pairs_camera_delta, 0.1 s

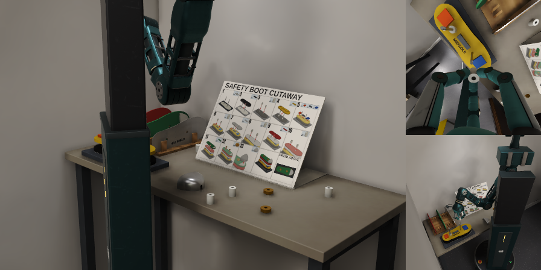R -246 -128 1805, 1 96 26, 93 9 -36, 16, tips 0 -16 152, 14 8 153, -14 8 152. Base. Camera 662, 0 -96 -27

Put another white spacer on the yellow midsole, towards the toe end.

position x=-5 y=+4 z=+3 rotation rx=+0.4 ry=-0.5 rz=+0.4 grip=-15 thumb thumb_x=+0 thumb_y=+10 thumb_z=-5 index index_x=-14 index_y=-8 index_z=-8 middle middle_x=+14 middle_y=-8 middle_z=-8 | base forward=+0 left=+0 turn_left=+0.0
